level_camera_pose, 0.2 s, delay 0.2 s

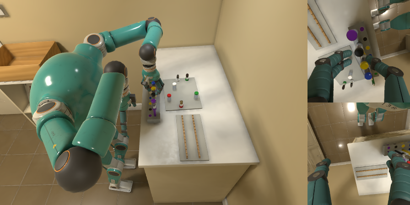R -147 592 449, 0 100 0, 10 0 100, 126, tips 0 -75 146, 12 74 147, -12 74 147. L -53 680 689, 3 100 3, -92 2 39, 31, tips 0 24 145, 12 -23 146, -12 -24 147. Base. Camera 1670, -6 75 66, 100 7 0
R463648362500600500510500600126t500500500i500500500m500500500 L487670422503600503408502539031t500500500i500500500m500500500 B500500500

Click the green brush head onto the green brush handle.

L502671441502600502414501550031m500499500
